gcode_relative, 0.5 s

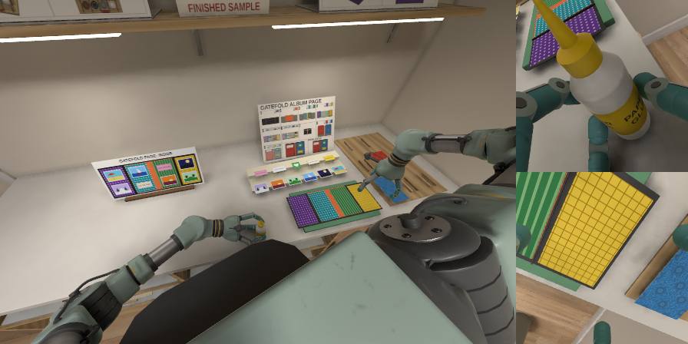R 239 -690 91, 0 0 -100, -27 -96 0, 124, tips 0 -70 147, 60 35 146, -60 35 146. L 331 -179 44, -28 -88 -38, -96 28 6, 36, tips 0 37 147, 18 -10 145, -15 -13 145. Base. Head -29 49. Camera 93 -41 685, 58 -31 -75, -48 -88 0

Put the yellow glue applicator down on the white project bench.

T1 G91 G1 X0.0 Y0.0 Z0.0 A0.0 B0.0 C0.0 S124.5
T2 G91 G1 X0.0 Y-0.7 Z-0.4 A0.0 B0.0 C0.0 S60.2
T2 M100 (thumb) 0.0 7.3 0.2
T2 M100 (index) 11.5 -7.9 1.1
T2 M100 (middle) -14.7 -6.7 2.3
